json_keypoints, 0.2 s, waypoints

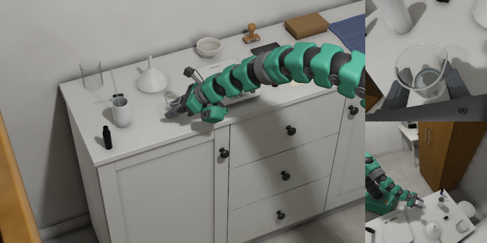R 851 -202 46, 78 13 -61, 14 -99 -3, 45. Camera 227 1124 1339, 30 -67 -68, -93 -38 -3
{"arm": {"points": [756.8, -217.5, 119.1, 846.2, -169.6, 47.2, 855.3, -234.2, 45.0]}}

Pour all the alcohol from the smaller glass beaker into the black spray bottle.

{"arm": {"points": [766.3, -198.3, 134.6, 856.9, -155.6, 64.0, 861.1, -204.6, 57.2]}}
